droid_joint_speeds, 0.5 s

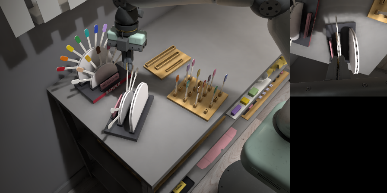R joints -38 30 -15 76 18 75 84, 533 310 195, -7 16 -99, -90 -44 -1, 3. Torso joints 415. Camera 21 716 793, 48 -44 -76, -71 -70 -4

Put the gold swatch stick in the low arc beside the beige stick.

[-0.01, 0.01, 0.00, 0.03, 0.00, -0.04, 0.00, 1.00, 0.000]
